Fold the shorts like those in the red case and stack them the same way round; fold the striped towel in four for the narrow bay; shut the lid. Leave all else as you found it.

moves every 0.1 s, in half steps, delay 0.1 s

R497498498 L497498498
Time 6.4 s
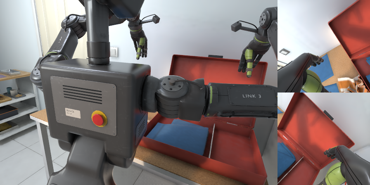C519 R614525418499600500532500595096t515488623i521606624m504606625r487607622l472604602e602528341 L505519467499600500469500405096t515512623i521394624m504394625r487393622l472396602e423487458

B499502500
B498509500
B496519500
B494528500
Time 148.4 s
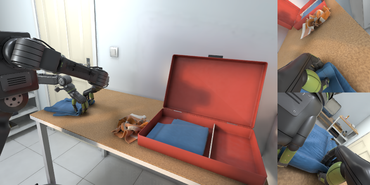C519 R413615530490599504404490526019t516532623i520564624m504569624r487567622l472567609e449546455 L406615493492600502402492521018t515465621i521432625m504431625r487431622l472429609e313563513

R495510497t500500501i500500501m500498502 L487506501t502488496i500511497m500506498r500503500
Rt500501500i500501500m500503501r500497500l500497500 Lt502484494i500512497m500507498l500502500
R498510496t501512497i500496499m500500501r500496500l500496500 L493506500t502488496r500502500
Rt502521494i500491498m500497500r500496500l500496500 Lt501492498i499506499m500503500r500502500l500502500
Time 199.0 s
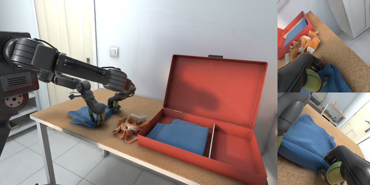C519 R463615499492600505416491554004t518541621i521561625m504561624r488560622l472560610e476539420 L441615460493600504412492547005t517458621i522437625m503438625r487440622l472440609e355556500

R493508500 Ll500501500
Lr500503500
R493506500i499486495m500493498 L492502502e503494502
R493490500 L492486502l500501500
R490470501m500493497r500497500 L491468503i499516494
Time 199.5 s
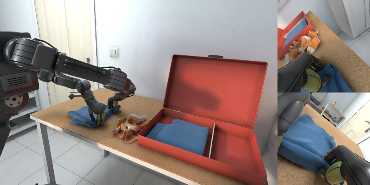C519 R463614499492600505416491554004t518542621i521561625m504560625r487559622l472559609e476539420 L441615460493600504412492547004t517458621i521438625m504439625r487441622l472441609e355555500

R484444506t501520492i499484495l500499500e512468493 L487442506t502481491l500501500
R480420509i499484494e515458495 L481420507i500516495m500507498l500501500
R476412511t501520491i499483494m500493497r500497499l500499500e512458496 L476412511
R471416515m500492497l500498500e508464503 L471416515t502480491r500502499l500501500
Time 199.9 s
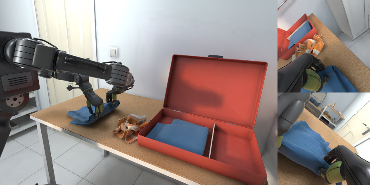C519 R460602501492600505416491553003t518543622i521562626m504560625r487558622l472558609e478533419 L438602462493600504412492547003t517458622i521439625m504440625r487443622l472441609e354550505

R467418517t501521490r500497499 L472418517t502479490i499516494m501508497l500502500e486454536
R465420518i500482494 L468420520t502478490r500502499e485438541
R460422521 L461424523r500502500e478440541
R455428525r501497500 L456428524e471454536
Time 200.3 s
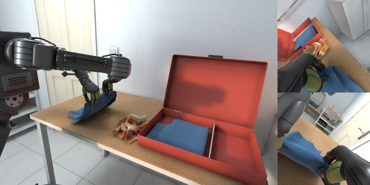C519 R453585505492600505416491554003t518543622i521562626m504560625r487557622l472556609e480525419 L432585466493600504412492547003t517459622i521439625m504441625r487444622l472443609e350540513

R451432528i499482493m501491497l500499500 L454432527i499517494l500501500e464464534
R447434530 L449434531
R443436532t500522490m501491496r500497499 L445436533
R443440532i498481493 L442440534m500508497r500502499
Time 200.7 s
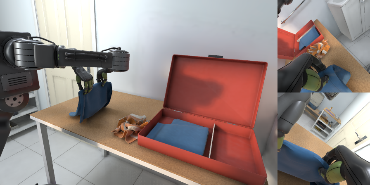C519 R442571511492600505416491554003t518542622i522561626m504559626r488556623l472555609e479519424 L422571472493600504412491547003t517459622i521440626m505441625r487444622l472444610e342531521

R440442533 L441442535t502477490e449484524
R439446534t500523489i499481493 L439448534
R437450538l500499500 L435452537t502477489i499517493m500508496l500501500
R435456537m500491496 L434456538t502476489i499518493m500509496r501503500l500502500
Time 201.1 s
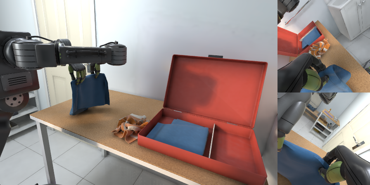C519 R430559519492600505416491554003t518542622i521561626m504559626r487555622l472555609e476513433 L409559480493600504412492547003t517458623i521439626m504441625r487445622l472444610e330527527

R430462541e468472553 L432462542
R428470541 L429470542
R426474540501500498500 L427474543r500502499
R428474541r500497499 L427474543
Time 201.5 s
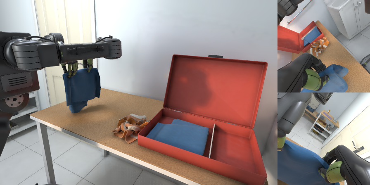C519 R417552527492600505416491554003t518542622i521561626m504559626r487555622l472554609e469508445 L396552488493600504412491547003t517458623i522439626m504441625r488446623l472445610e315524530

R427476543 L427478543
R427480543e447488556 L427482543
R428486541e443488554 L427484543
R428488541e439488549 L427488543
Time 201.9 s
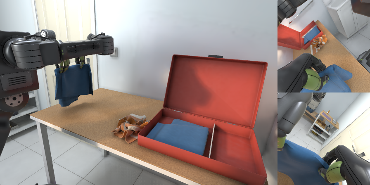C519 R399547538492600505416491553003t518542622i521561626m504559626r487554622l472554609e459505457 L378547499493600504412492547003t517458623i522439626m504442625r487446622l472445610e297523530

R426494540 L428494541
R426494540 L428496541
R426496540 L427496543
R428500541 L427500543
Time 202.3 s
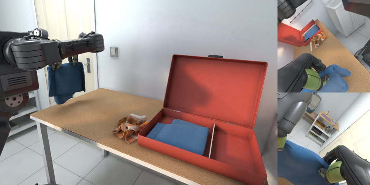C519 R383547548493600505416491553003t518542622i521561626m504559626r487554622l472554609e445504467 L362547509493600504412492547003t517458623i522439626m504442625r487446622l472445610e279523525

R428502541 L428504541
R431506536e409506534 L432506539e437488461
R444508528 L443508532
R461506520 L460506521
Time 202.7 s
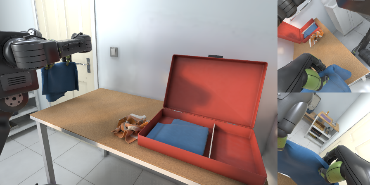C519 R367548557493600504416491553003t518542622i521561626m504559626r487554622l472554609e426505475 L347548518493600504412492547003t517458623i522439626m504442625r487446622l472445610e263521517

R481502507 L483502508
L497498501
R505496496
hold
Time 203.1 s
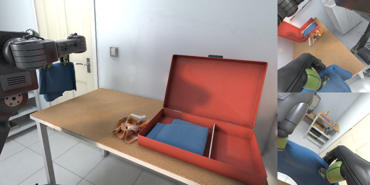C519 R364549559492600505416491553003t518542622i521561626m504559626r487554622l472554609e419507477 L343549521493600504412492547003t517458623i522439626m504442625r487446622l472445610e259520514

hold
hold
L502496497
L503496495
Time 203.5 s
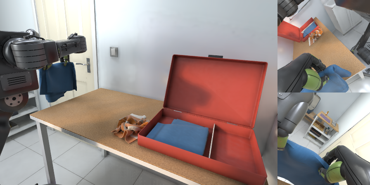C519 R364549559493600505416491553003t518542622i521561626m504559626r487554622l472554609e419507477 L343549521492600504412492547003t517458623i522439626m504442625r487446622l472445610e258520514

hold
L503498495
hold
hold
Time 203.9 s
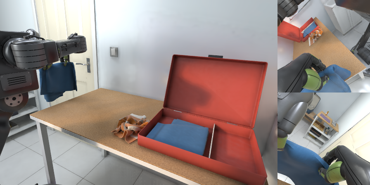C519 R364549559492600505416491553003t518542622i521561626m504559626r487554622l472554609e419507477 L343549520492600504412492547003t517458623i522439626m504442625r487446622l472445610e259520514

hold
R501498496
R503512495 L503512495
R507528493 L507528493
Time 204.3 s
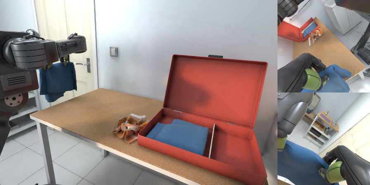C519 R364550559492600505416491553003t518542622i521561626m504559626r487554622l472554609e419507477 L343549520492600504412492547003t517458623i522439626m504442625r487446622l472445610e259520514

R516544487 L515546488
R525556483 L524556485
R532560480e534530491 L532560480
R536558478e535528490 L536558478
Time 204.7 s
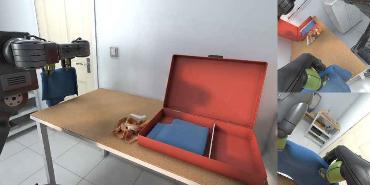C519 R368561557493600505416491554003t518542622i521561626m504559626r487554622l472554609e424512476 L347561518492600503412492547003t517458623i522439626m504442625r487446622l472445610e260524514

R541550474e539528487 L541552474
R545546472e546526480 L545546472
R549544470e548524478 L549544470
R550540468e545526479 L551542469e541530517
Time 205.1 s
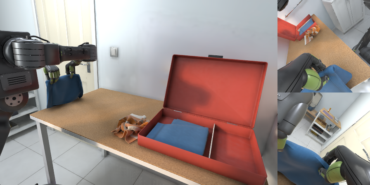C519 R377573552493600505416491554003t518542622i521561626m504559626r487554622l472554609e434517473 L356573513492600504412491547003t517458623i522439626m504442625r487446622l472445610e265530517

R551536469e541522477 L553538470
R553540470e540522476 L551540469
R551542469 L551542469
R549540470 L551540469
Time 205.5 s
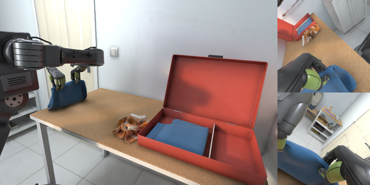C519 R388582546493600505416491554003t518542622i521561626m504559626r487554622l472554609e444522467 L367582507492600504412491547003t517458623i522439626m504442625r487446622l472445610e275537521

R549540470 L549542470
R550544471499500502500 L549546470
R546544473 L547544471
R546546473r501498499 L547546471
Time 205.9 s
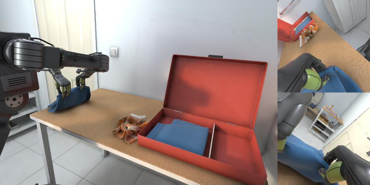C519 R399592540492600505416491554003t518542622i521561626m504559626r487554622l472554609e452528461 L378592501492600504412491547003t517458623i522439626m504442625r487446622l472445610e286544522

R547546471e519524474 L547546471
R549546472 L546546470
R548544474 L547544471
R549546472 L549546470
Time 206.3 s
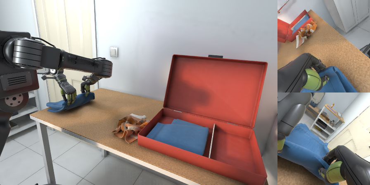C519 R407601535492600505416491553003t518542622i521561626m504559626r487554622l472554609e456534455 L387601497492600504412491547003t517458623i522439626m504442625r487446622l472445610e297551521

R550540471 L551540469
R551536469 L551536469
R544526474 L542526475
R532516480e510506485 L530516479
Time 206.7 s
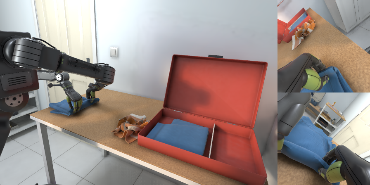C519 R420611529492600505416491553003t518542622i521561626m504559626r487555622l472554609e460540448 L399611490492600504412491547003t517458623i522439626m504442625r487446622l472445610e308558517

R515506488 L515506488
R505500496 Li498519493
Lm501509496
hold
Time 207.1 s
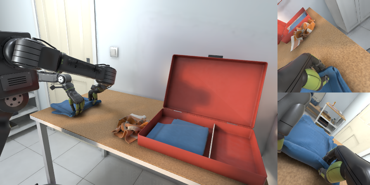C519 R423613527492600505416491553003t518542622i521561626m504559626r487555623l472554609e462541446 L402613488492600504412491547003t517458623i521439626m504442625r487446622l472445610e313560516

hold
R510500492 L510500492
R520502487 L520502487
R527504484 L525504483
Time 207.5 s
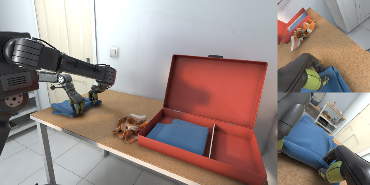C519 R424613526492600505416491553003t518542623i521561626m504559626r487555623l472554609e462541446 L404613487493600504412492547003t517459623i520439626m504442625r487446622l472445610e313560516

R524504485 L524504485
R519504486t499516493i499485495m500493497r500499499l500502501 L518502488t501483493i500515495m500506498r500499500l500498500
R511502490t498501499i499495498m500500499r500505499l499507501 L511500490t499499499i501506498m500500499r500494500l500495500
R510502492t497488501i500504499m500506499r501507499l500510500 L507500493t498512501i501497499m500493500r501493499l500491500
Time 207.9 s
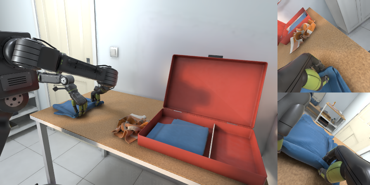C519 R428614524492600505416491553004t518541623i521561626m504559626r487556622l472556609e464542443 L408614485492600504412491547004t517459623i520438626m504442626r487445622l472444610e318561514

R510502492t497489501i500502499m500504499r501507499l501506500 L509498494t498510501i500499499m501495499r500492499l501494499
R507500493t497483501i500510499m501510500r501512500l501511500 L508498495t498517501i500489500m501488500r500491499l500492500
R506498494i500507499r500507500l500508500 L508498495t499512501i500494500m500495500r500493500l500492500
R506498494t500490500i500512499m501513500r500510500l500512500 L506498494t500517500i500490500m500491500r500490500l500487500
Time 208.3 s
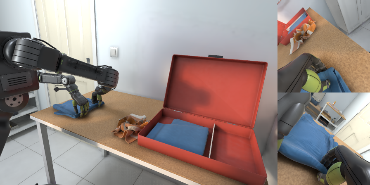C519 R431614523492600505416491554028t515525624i521568625m504568625r488568622l473568610e465542441 L410614484492600504412492547026t515473624i521433626m504432625r487435621l473435609e321561514

R504498493t501496500i500510500m500511500 L506498494t500514499r500492501l500490500
Ri500505500 Lt500511499i500496500
Ri500499501m499500500 Lt500503500
Ri500497501m500496500 Lt500495501r500499500
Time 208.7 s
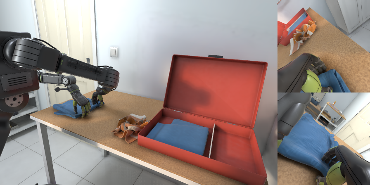C519 R432614522492600505416491554045t515519624i521578625m504579625r488575621l473577610e466542440 L412614483493600504412492547048t515488624i521426625m504426625r488426622l473423609e322562513

Lt500493501
Ri500498500m500497500 Lt500494500
Lt500496500
hold
R497496501i500499500 L497500501t500498500
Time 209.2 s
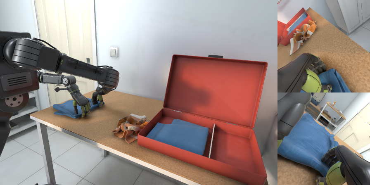C519 R432614522492600505416491554041t515519624i521575625m504575625r488575621l473577610e466542440 L412614483493600504412492547041t515482624i521426625m504425625r487425622l473423609e322562513

Lt500498500
R498498499
hold
hold
R498484499t500499500i500501500m500501500r500501500l500501500 L497486498t500501500i500499500m500499500r500499500l500499500
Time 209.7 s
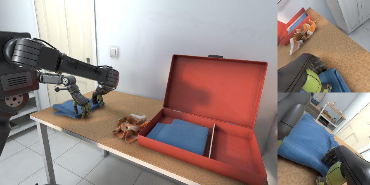C519 R432614522492600505416491554040t515519624i521574625m504575625r488575621l473577610e466542441 L411614483493600504412492547039t515480624i521426625m504425625r487425622l473423609e322562513

R500468500t500496500i500504500m500504500r500504500l500504500 L497472498t500504500i500496500m500496500r500496500l500496500
R499452502e512470500 L498454499t500505500
R496444499t500496500i500504500m500504500r500504500l500504500e513464502 L497442501t500505500i500496500m500496500r500496500l500496500
R484442502499500497500 L488436504
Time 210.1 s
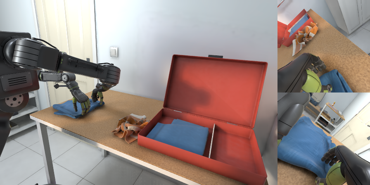C519 R432607522492600505416491554047t515516624i521578625m504578625r488578621l473581610e467538440 L411607483493600504412492547047t515484624i521422625m504422625r487422622l473419609e322560515

R473448504498500496500t500498500i500502500m500502500r500502500 L476438508499500497500t500502500i500498500m500498500r500498500l500498500
R455456511498500496500 L456442516498500496500
R437464516498500496500t500499500i500502500m500501500r500501500l500501500 L440448523498500496500t500502500i500499500m500499500r500499500e440472526
R425474520496500495500t500499500i500501500 L430458526498500496500t500501500i500499500e428472522
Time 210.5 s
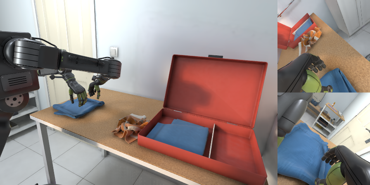C519 R425597524495600504416494554051t515514624i521580625m504580625r488581621l473583610e469531442 L405595486495600503412494547051t515486624i521420625m504420625r487419622l473417609e317555519

R422478521496500495500t500499500i500501500m500501500r500501500 L426466528t500501500i500499500m500499500r500499500l500499500
R420484520498500496500 L425474530497500498500
R420490520498500496500e460482550 L425482530
R419500521498500496500 L425488530498500499500
